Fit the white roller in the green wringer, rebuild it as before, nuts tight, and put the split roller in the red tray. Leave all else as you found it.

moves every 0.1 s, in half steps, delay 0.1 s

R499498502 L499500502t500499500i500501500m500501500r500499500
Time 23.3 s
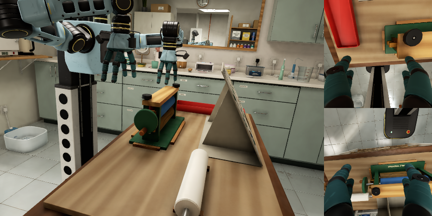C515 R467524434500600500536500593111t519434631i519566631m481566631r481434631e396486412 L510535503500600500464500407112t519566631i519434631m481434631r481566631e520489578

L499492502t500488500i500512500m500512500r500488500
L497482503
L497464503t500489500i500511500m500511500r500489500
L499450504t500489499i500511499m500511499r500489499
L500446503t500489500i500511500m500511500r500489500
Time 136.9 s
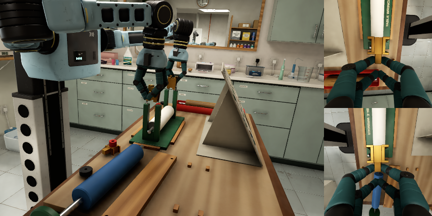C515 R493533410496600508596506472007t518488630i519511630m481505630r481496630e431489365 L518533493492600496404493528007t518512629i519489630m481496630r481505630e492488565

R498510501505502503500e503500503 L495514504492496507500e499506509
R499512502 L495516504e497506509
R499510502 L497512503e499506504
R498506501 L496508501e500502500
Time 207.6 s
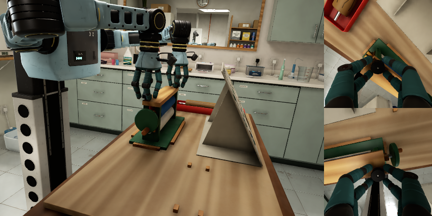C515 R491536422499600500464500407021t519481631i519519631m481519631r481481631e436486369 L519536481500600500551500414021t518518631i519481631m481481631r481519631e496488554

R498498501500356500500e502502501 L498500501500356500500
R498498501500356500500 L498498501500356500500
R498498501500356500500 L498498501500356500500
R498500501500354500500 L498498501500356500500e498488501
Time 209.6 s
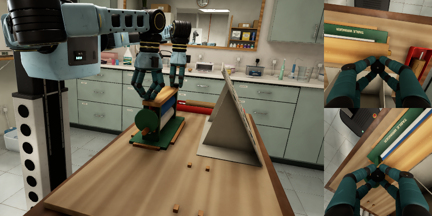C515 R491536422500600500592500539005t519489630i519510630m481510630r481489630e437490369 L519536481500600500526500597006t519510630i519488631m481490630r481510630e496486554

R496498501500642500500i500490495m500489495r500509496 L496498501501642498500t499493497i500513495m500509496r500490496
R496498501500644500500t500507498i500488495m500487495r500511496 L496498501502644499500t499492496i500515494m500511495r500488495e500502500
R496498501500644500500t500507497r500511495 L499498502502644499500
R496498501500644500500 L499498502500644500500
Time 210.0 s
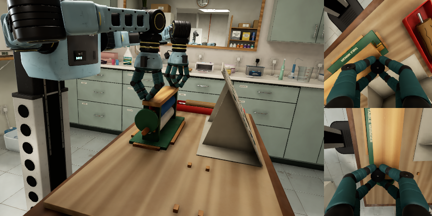C515 R491537422500600500592501460004t519489630i519510630m481510630r481489630e437488369 L519536481501600500588499548005t519509630i519488630m481490630r481510630e496487554

R496498501500644500500e498488501 L497498503500644500500
R498498501500644500500 L497498503500644500500
R498498501500644500500m500488494 L499498502502644499500
R496498501500644500500 L499498502502644499500
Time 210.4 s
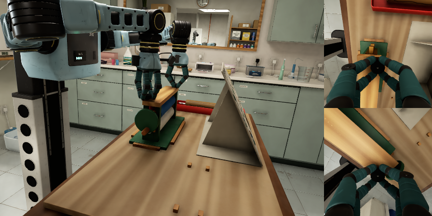C515 R491537422500600500533501405004t519490630i519510630m481510630r481489630e436487369 L519536481500600500595500467005t519509630i519488631m481491630r481510630e496488555

R496498501500644500500 L499498502502644499500
R499498502500644500500 L499498502500644500500e500500500
R499498502500644500500 L499498502500644500500
R499498502500644500500e501486504 L499498502500644500500
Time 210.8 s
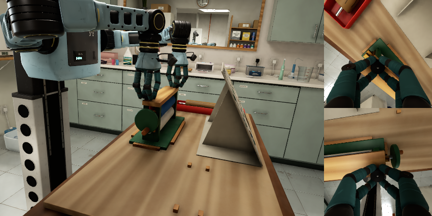C515 R491537422500600501452501412004t519489630i519510630m481510630r481489630e436486369 L519536481500600501540501408005t519509630i519488631m481491630r481510630e496489554

R499498502500644500500 L499498502500644500500
R498498501500644500500 L501498502500644500500
R498498501500644500500 L501498502500644500500
R498498501501644502500 L501498502500644500500
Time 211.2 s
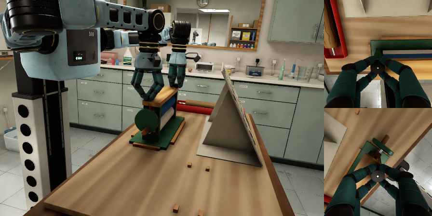C515 R491537422500600500403500476004t519489630i519510630m481510630r481489630e436484369 L519536481500600501459501409005t519509630i519488631m481491630r481510630e496489554

R498498501501644502500 L501498502500646500500
R498498501501644502500e501486504 L501498502500644500500
R498498501500644500500 L498498501500644500500
R498498501500644500500 L498498501500644500500t499492497m501509496
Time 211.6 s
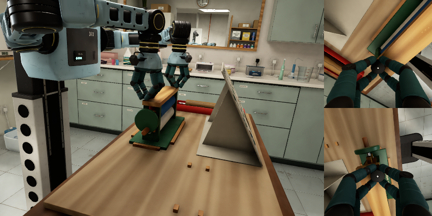C515 R491537422500600500417500555004t519489630i519510630m481510630r481489630e436483369 L519537482500600500405500469005t519510630i519489630m481491630r481510630e496491554

R498498501500644500500 L498498501500644500500
R498498501500644500500 L498498501500644500500e500500500
R498498501500644500500 L498498501500644500500
R498498501500632500500t499504499i500493497m500492497r500507497e499486504 L498498501500632500500t500495498i500509496m500506498r500492497
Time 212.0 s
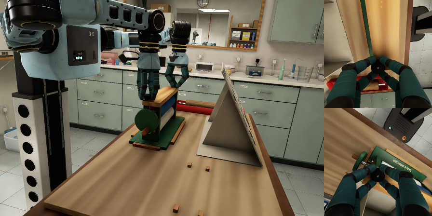C515 R491537422500600500484500599004t519490630i519510630m481510630r481489630e435481369 L519537482500600500413500549005t519510630i519489631m481491630r481510630e497491554

R498498501500594500500t500501499i500498499m500498499r500502499 L498498501500594500500t500499499i500502499m500501499r500498499
R498498501500554500500t500498500i500502500m500502500r500498500 L498498501500554500500t500502500i500498500m500499500r500502500
Rt500497500i500504500m500503500r500496500 Lt500504500i500497500m500497500r500504500
Rt500496500i500504500m500504500r500496500 Lt500506500i500495500m500494500r500506500
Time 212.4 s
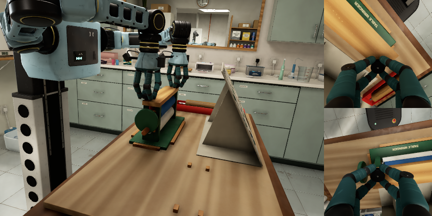C515 R491537422500600500543500590006t519488630i519511630m481511631r481488630e435479370 L519536482500600500456500590008t519511630i519487631m481490630r481511630e497492554

Lt499507500i500494500m500492500r500507500
Ri500502500 Lr500506500
Rt500498500i500503500m500503500r500498500 Li500498501m500496501
Rt500498501i500503501r500498501 Lt500501501i500500501r500501501
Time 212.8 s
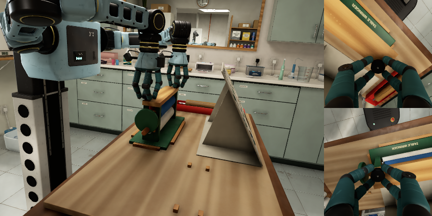C515 R491537422500600500546500589014t519484630i519515630m481515631r481484630e435479370 L519536481500600500459500591021t518518630i519481631m481483630r481518631e497492554

R498498501500468500500i500503501m500503501r500498501 L498500501500468500500i500501500
R496498501500422500500t500498501r500498501 L498498501500422500500
R496498499500382500500i500502500m500502500 L498498501500382500500
R498498499500364500500m500501500 L498498501500364500500e501492496
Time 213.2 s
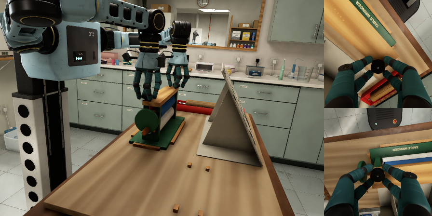C515 R491537422500600500532500595018t519482631i519517631m481517631r481483631e435479370 L519537481500600500445500584021t519519631i519481631m481482631r481519631e497492554

R498500499500358500500 L498500501500358500500
R498500501500356500500 L498500501500356500500
R498500501500356500500e502506499 L497500503500354500500
R498498501500356500500 L499498502499354498500
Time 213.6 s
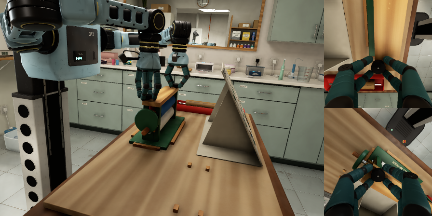C515 R491537422500600500454500589020t519482631i519518631m481518631r481482631e435482369 L519537481500600500402500519021t519519631i519482631m481482631r481519631e497491554

R498498501499356498500 L499498502499354498500
R496498501499354498500 L498498501499356498500
R496498501499354498500 L498498501500356500500e501492496
R498498501500356500500 L498498499500356500500
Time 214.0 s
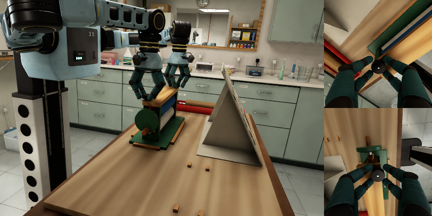C515 R491536422500600500403500526020t519482631i519519631m481518631r481482631e436483369 L519536482500600500420500440021t519519631i519482631m481482631r481519631e496490554

R498498501500356500500 L498498501500356500500
R498500501500356500500 L496500501499356498500
R498500501499356498500 L496500501499354498500
R498500501499356498500e499508498 L498500501499354498500
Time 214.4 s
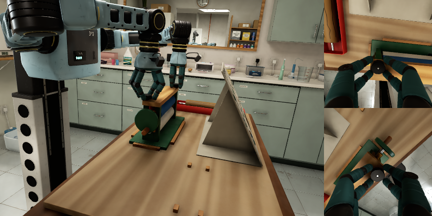C515 R491536422499600500422500437021t519482631i519519631m481518631r481482631e436486369 L519536482500600500501500400021t519519631i519482631m481482631r481519631e496489554

R496500501499356498500 L498500501500354500500e499492498
R498498501500356500500 L498498501498356501500
R498498501500354500500 L498498501498356501500
R498498501500354500500 L498498501500356500500
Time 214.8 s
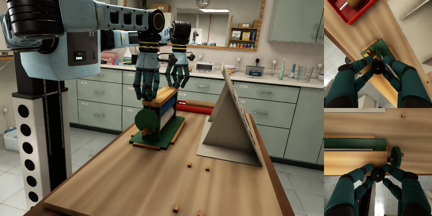C515 R491536422500600500484500401021t519482631i519519631m481518631r481482631e436486369 L519537481500600500568500427021t519519631i519482631m481482631r481519631e496488554

R498500501500356500500e499506498 L498500501500356500500
R498498501500356500500 L498498501500356500500
R498498501500356500500 L498498501500354500500
R498498501502356499500 L498498501500354500500e499490498
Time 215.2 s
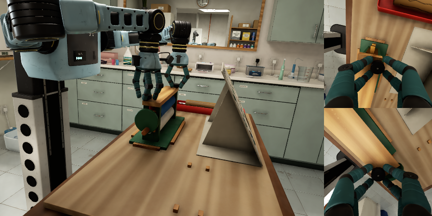C515 R491536422500600500562500422021t519482631i519519631m481518631r481482631e436487369 L519537481500600500600500501021t519519631i519482631m481482631r481519631e496488554

R498500501502356499500 L498500501500354500500
R498500501500356500500t500502500i500498500m500498500r500502500 L498500501500356500500t500497500i500502500m500502500r500497500
R498500501499354498500t500505500i500495500m500495500r500505500 L496500501500356500500t500494500i500505500m500505500r500494500
R498500501499356498500e502506501 L498498501500358500500m500505500
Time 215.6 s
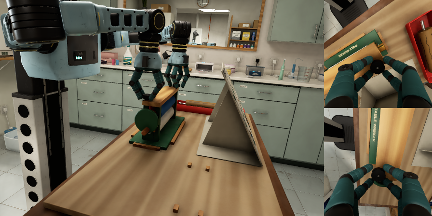C515 R491536422500600501600500493020t519482631i519518631m481518631r481482631e436489369 L519536481500600500566500575020t519518631i519482631m481482631r481518631e496486554

R498500501500388500500t500505500i500495500m500495500r500505500 L498498501500388500500t500494500i500505500m500505500r500494500
R498498501500434500500t500505500i500495500m500495500r500505500 L498498501499434498500i500505500m500505500
Rt500502499i500497499m500497499r500503499 L498498501499472498500t500496498i500505498m500505498r500494497
Rt499504498i500492497m500493497r500508497 Lt500493496i500509496m500510495r500490495
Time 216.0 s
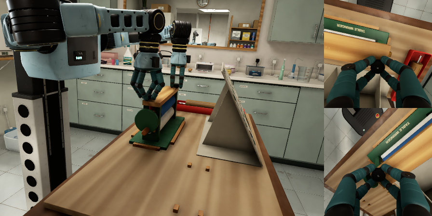C515 R491536422500600501581500559009t519489631i519514632m481512631r481487632e437490369 L519536482500600501504499600009t519513632i519487631m481487632r481512632e496485554

Rt499509497i500485494m500486494r500515494 Lt500492496i500509495m500511495r500490495
Rt500509496i500484493m500485493r500516493 Lt500493497i500508496m500509496r500493497
Rt500507497i500487494m500487494r500513494 Li500507497m500507497r500494498
Rt500504499i500492497m500491497r500509497
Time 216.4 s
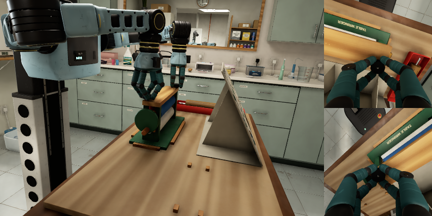C515 R491537422500600501580500560001t519492630i519510630m481510630r481491630e437490369 L519537482500600501502499600006t519511630i519489630m481489630r481509630e496485554

R496496501
L496496501
Rr500508497
Ri500493497m500492497
Rt500502499i500495498m500494498r500505498
Rm500495498r500504498
Rt500501500i500496499
R496498501500514500500m500495498 L496496501500514500500
R494498502500554500500 L496496501500554500500
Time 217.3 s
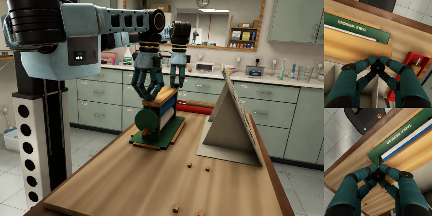C515 R491536422500600501580500560002t519491630i519510631m481510631r481490631e437490369 L519537482501600500502500600006t519511630i519489630m481489630r481509630e496485555

R494498502500598500500m500496499r500504499 L498496501500598500500
R496498501500628500500t499501500i500497499m500497499r500503499e501490502 L496496501500628500500
R496498501500640500500t499500500r500502499 L496496501500640500500i500510496m500509496r500493497e502502493
R496498501500642500500i500498499m500497499 L496496501500642500500t499493497i500511495m500510496r500492496
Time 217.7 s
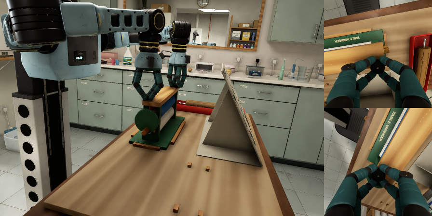C515 R491536422500600501599500510003t519491631i519510631m481511631r481490631e436489368 L519537481501600500553500585006t519511630i519488630m481489630r481509630e496486555

R496498501500644500500 L496496501502644499500t499492497i500513495m500512495r500490496
R496498499500644500500r500501500 L496496501502644499500i500513494
R496498499500644500500m500498500 L496496501502644499500
R496498499500644500500i500498500e501490502 L497496503500644500500
